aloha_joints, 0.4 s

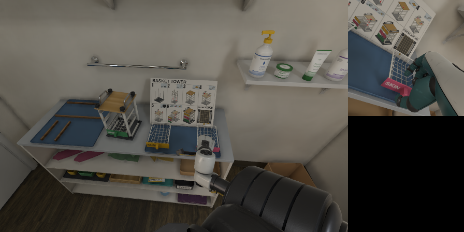R joints -27 32 102 -32 -58 92, 317 -500 103, 22 -28 -94, 51 -78 35, 28, tips 15 17 124, 15 77 125, 7 43 74, -10 40 66, -22 39 60. Torso joints 459. Base. Head -43 43. Camera 47 -64 786, 54 -50 -68, -68 -73 -1
[-0.469, 0.563, 1.783, -0.563, -1.016, 1.600, 0.29, 0.015, 0.017, 0.124, 0.015, 0.077, 0.125, 0.007, 0.043, 0.074, -0.010, 0.040, 0.066, -0.022, 0.039, 0.060, 0.459, 0.000, 0.000, 0.000, -0.751, 0.750]

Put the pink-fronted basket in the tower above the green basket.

[-0.461, 0.557, 1.780, -0.564, -1.018, 1.591, 0.29, 0.015, 0.017, 0.124, 0.015, 0.077, 0.125, 0.007, 0.043, 0.074, -0.010, 0.040, 0.066, -0.021, 0.039, 0.060, 0.459, -0.028, -0.024, -0.095, -0.749, 0.748]
